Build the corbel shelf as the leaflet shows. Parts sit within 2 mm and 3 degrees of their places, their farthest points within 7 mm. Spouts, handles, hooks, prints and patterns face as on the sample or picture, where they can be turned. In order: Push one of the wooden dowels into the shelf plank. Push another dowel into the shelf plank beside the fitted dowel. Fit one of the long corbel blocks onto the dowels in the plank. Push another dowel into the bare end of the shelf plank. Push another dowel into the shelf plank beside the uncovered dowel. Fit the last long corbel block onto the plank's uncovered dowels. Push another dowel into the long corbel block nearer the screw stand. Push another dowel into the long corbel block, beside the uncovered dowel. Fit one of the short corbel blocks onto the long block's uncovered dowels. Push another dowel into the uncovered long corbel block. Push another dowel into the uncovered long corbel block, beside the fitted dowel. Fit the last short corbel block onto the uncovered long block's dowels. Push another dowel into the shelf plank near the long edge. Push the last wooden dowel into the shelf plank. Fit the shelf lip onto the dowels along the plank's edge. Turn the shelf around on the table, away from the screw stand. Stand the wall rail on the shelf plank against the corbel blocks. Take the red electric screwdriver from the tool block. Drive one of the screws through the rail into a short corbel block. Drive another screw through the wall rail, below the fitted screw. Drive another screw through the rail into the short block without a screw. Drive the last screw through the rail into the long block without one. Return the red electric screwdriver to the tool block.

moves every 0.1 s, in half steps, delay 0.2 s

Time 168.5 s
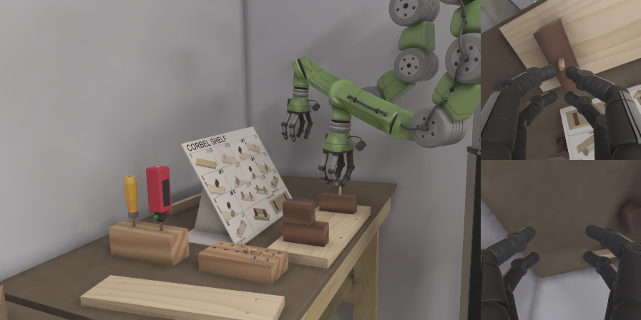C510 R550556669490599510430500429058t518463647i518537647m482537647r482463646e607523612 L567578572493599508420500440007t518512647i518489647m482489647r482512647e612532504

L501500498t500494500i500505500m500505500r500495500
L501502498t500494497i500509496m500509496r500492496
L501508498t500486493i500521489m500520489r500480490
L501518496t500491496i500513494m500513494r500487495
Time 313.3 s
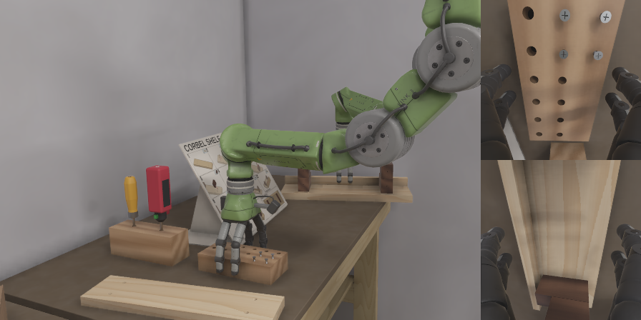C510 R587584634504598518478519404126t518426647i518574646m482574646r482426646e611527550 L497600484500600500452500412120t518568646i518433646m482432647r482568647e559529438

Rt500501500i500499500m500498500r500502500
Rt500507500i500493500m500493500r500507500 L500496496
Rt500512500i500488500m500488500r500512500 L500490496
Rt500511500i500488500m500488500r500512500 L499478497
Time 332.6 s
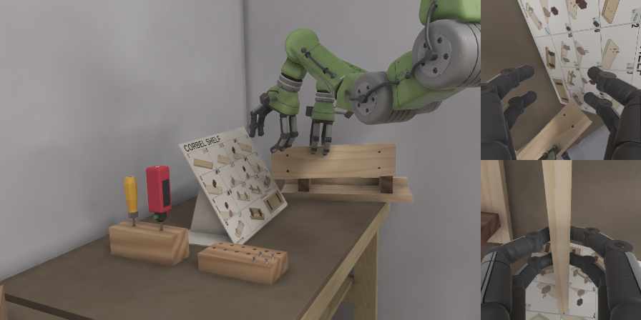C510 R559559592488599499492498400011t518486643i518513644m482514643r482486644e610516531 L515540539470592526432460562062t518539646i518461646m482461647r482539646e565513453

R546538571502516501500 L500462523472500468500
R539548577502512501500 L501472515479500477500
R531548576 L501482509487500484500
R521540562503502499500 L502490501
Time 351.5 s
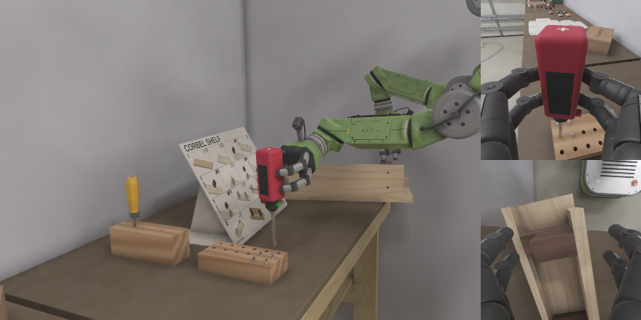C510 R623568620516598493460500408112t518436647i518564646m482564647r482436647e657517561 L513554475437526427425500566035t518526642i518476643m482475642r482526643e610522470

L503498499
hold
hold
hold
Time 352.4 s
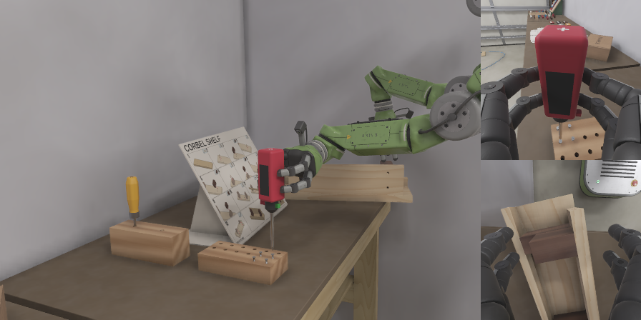C510 R623568619516598493460500408112t518436647i518564646m482564647r482436647e657517561 L514554475436519426424501565035t518526642i518476643m482475642r482526643e609523471

R503528499 L503508499
R503534499 L503510499
R502536501502500501500 L503510499
R500536500 L501512496
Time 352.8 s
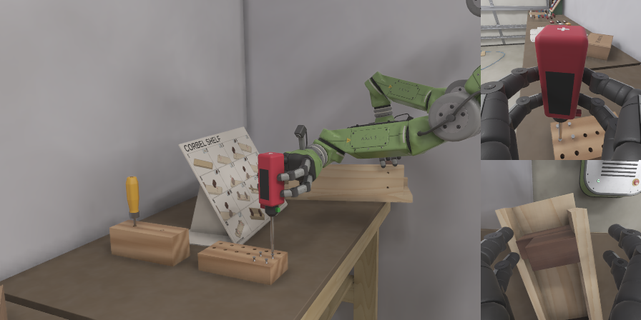C510 R623574620516598493459500409112t518436647i518564646m482564647r482436647e657519561 L514557475436519426424501565035t518526642i518476643m482475642r482526643e608524471

R499530497
R499524497 L500514496
R499516497 L500510496
R499508497t500504500i500497500m500499499r500501499 L502508494
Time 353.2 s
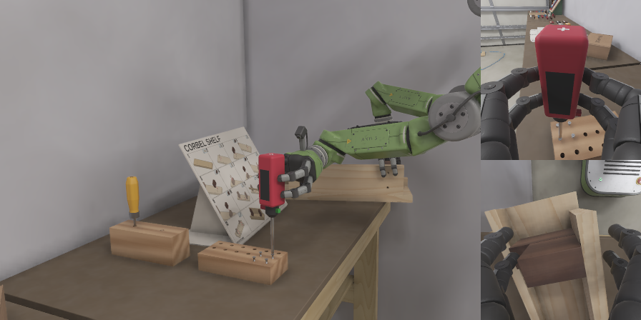C510 R624581620516599493459500409112t518436647i518564646m482564647r482436647e657523561 L514557476436518426424501566035t518526642i518476643m482475642r482526643e608524472

R501504498t500505500i500495500m500497499r500504499 L504502495
R501500498i500495500m500496500 L503496497m499561452r500437440
Rt500499500i500498500m500499500r500501500 L501486496
Rt500512501i500480502m500480502r500519502 L501476496
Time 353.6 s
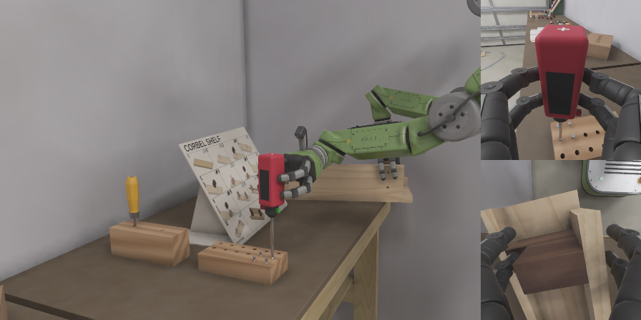C510 R623583620516599493459500409107t518439647i518562646m482562647r482437647e657524561 L514557475436519426424501565035t518526642i518476643m482475642r482526643e608524471

Rt500499500i500499500m500498500r500502500 L503466499
Rt500505501i500490501m500490501r500511501 L503464499
Rt500495499i500509499m500507499r500494499 L503470499
Rr500495499 L503478499
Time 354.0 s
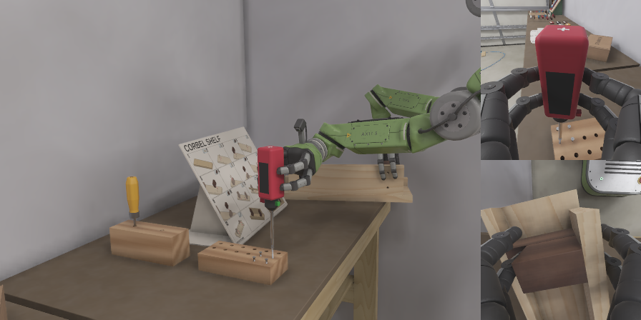C510 R623583620516599493459500409091t518445647i518551648m482553648r482446647e657524560 L514552475436519426424501565035t518526642i518476643m482475642r482526643e609523471

Ri500507499m500507499r500493499 L504470501
Rm500503499r500497499 L509462505503500499500
Rr500499500 L521462517510498495500
L536470529517498494500
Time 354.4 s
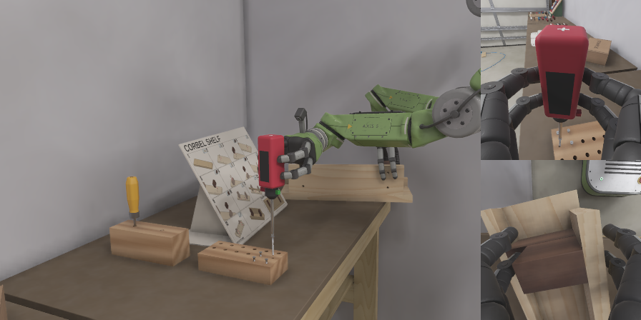C510 R623583620516599493459500409100t518442647i518558647m482558647r482442647e657524560 L514546476436520426424501565035t518526642i518476643m482475642r482526643e610522470

L554488544525498490500
L567506555530498488500
L573518562533496487500
L576524565535496486500
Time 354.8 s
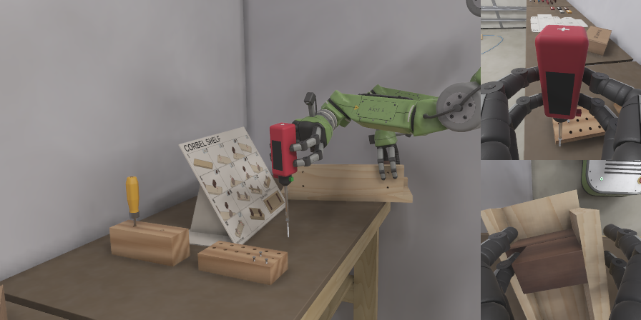C510 R623583620516599493459500409101t518442647i518558647m482559646r482441647e657524560 L523542484438534429424495565035t518526642i518476643m482475642r482526643e612519469

L577526568536494484500
L576526565536494484500
L576526563536494484500
L576526563537492482500
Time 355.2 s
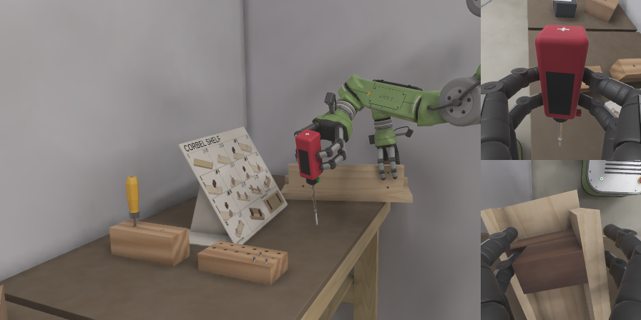C510 R623583620516599493459500409101t518442647i518558647m482559646r482441647e657524560 L539548498445558440421488560035t518526642i518476643m482475642r482526643e614517470

L576526565535492481500
L576526565535492481500
L576528563535492481500e503502503
L576528563535490481500e503502503
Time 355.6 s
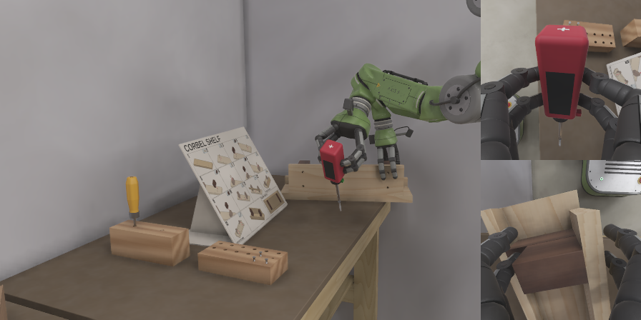C510 R623583620516599493459500409101t518442647i518558647m482559646r482441647e657524560 L553554511454575453417483553035t518526642i518476643m482475642r482526643e615516471

Re500500500 L576526563534490479500t500450472r500437438e503512503
L576526563534490479500
L576528563534490479500
L576528563534490479500
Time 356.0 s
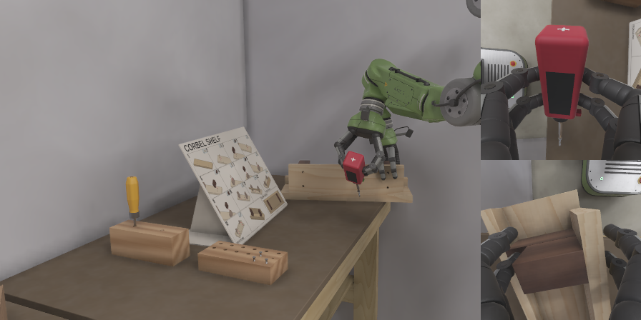C510 R623584620516599493459500409101t518442647i518558647m482559646r482441647e657524560 L572561528470592474411483542035t518526642i518476643m482475642r482526643e615517472

L576528563535490477500
L575528563533490476500
L573528562530490477500
L570530559530490477500
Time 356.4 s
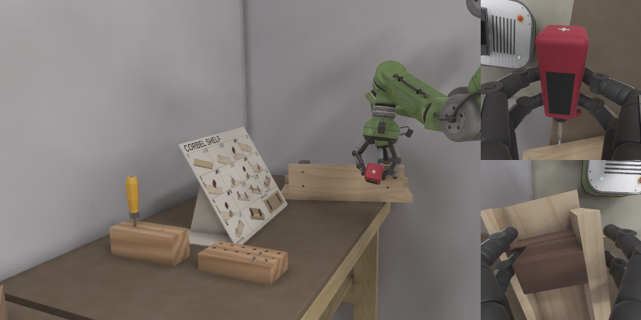C510 R623583620516599493459500409101t518442647i518558647m482559646r482441647e657524560 L588568542486599496406488532035t518526642i518476643m482475642r482526643e616525473

L562536551527492480500
L550538543521494484500
L533534532513496488500
L517526522
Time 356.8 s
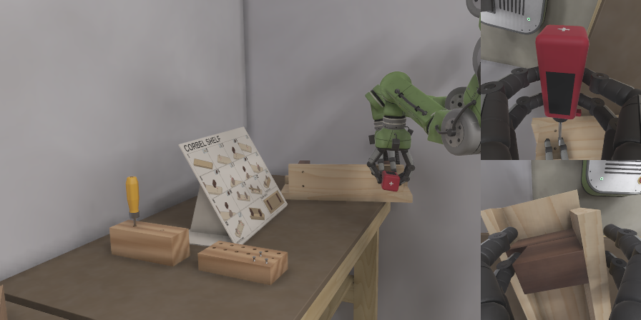C510 R623583620516599493459500409101t518442647i518558647m482559646r482441647e657524560 L602576555500599514403497525035t518526642i518476643m482475642r482526643e617532473

L508516512505498498500
L506506507t501450472i500560439m499561453
L503498503
hold
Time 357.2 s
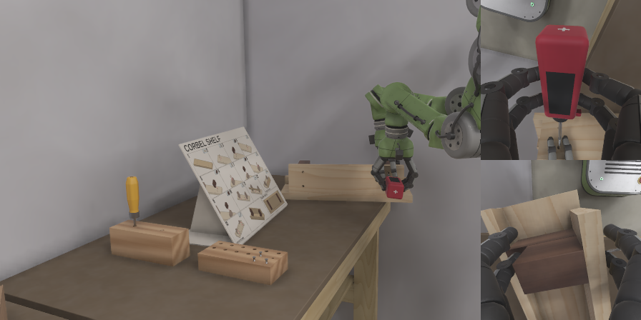C510 R623583620516599493459500409101t518442647i518558647m482559646r482441647e657524560 L606581560504598518403499523035t518526642i518476643m482475642r482526643e617534474

hold
hold
L504498500
L507498503
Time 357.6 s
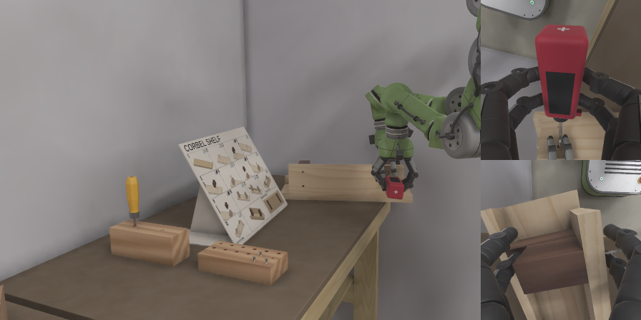C510 R623583620516599493459500409101t518442647i518558647m482559646r482441647e657524560 L606581561504598519403499523035t519526642i518476643m482475642r482526643e617534474

hold
L503496499
L502498501
L503498503
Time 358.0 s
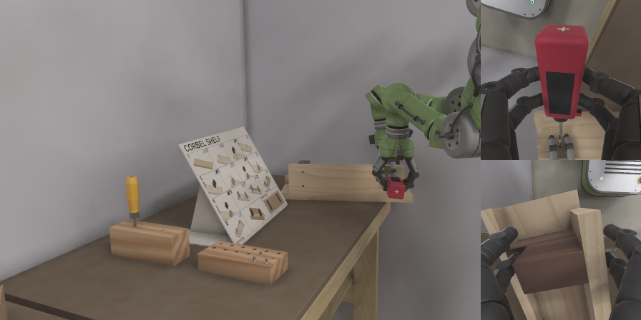C510 R623583620516599493459500409101t518442647i518558647m482559646r482441647e657524560 L607581562504598519403499523035t519526642i518476643m482475642r482526643e617534475

L503498508
L503498508
L505498510
L503498514
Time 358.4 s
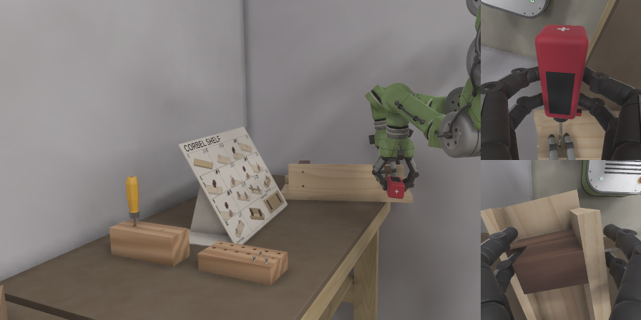C510 R623583620516599493459500409101t518442647i518558647m482559646r482441647e657524560 L608581563504598519403499523035t519526642i518476643m482475642r482526643e617534476

L503498514
L505498510
L505496510
R500498496 L503496510
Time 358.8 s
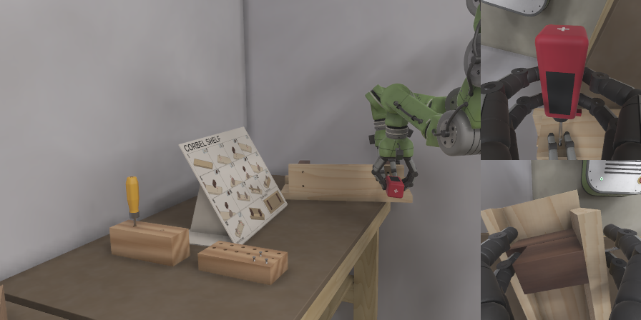C510 R623583620516599493459500409101t518442647i518558647m482559646r482441647e657524560 L608581566504598519403499523035t519526642i518476643m482475642r482526643e617534479

R498498489 L502496507
R496500481 L503494508
R496500477 L503494508
R494502472 L503494508
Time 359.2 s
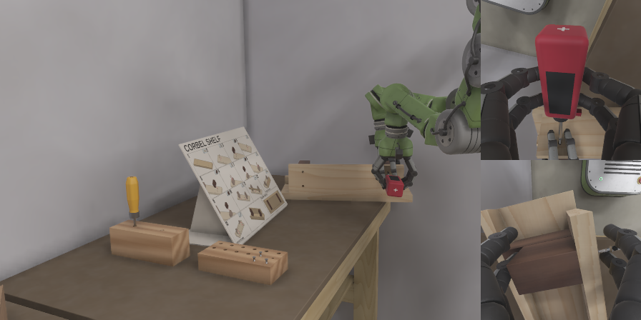C510 R623583619516599493459500409101t518442647i518558647m482559646r482440646e657524560 L609581569504598519403500523035t519526642i518476643m482475642r482526643e617533481

R494502472r500510502 L503492510
R494502472r500516504 L504492512m500561454r500437437
R493502474r500522506 L503490514t499449466i500561444m500561448r500436442
R495504474r500528507 L502490516
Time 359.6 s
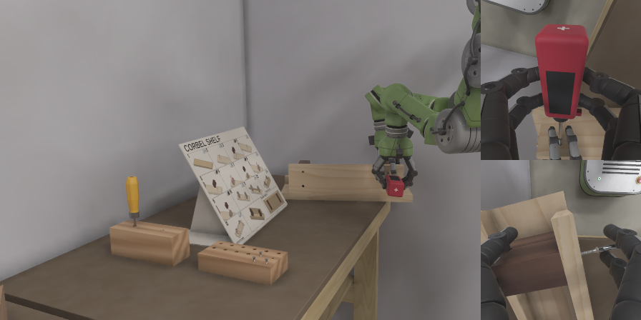C510 R622583616516599494459501409101t518441647i518558647m482559646r482425641e658524558 L609582569504598518403500523035t519526642i518476643m482475642r482526643e617533482

Rr500534509
Rr500538509 L502490518
Rr500543509
Rr500547509 Lt501449467m500561450
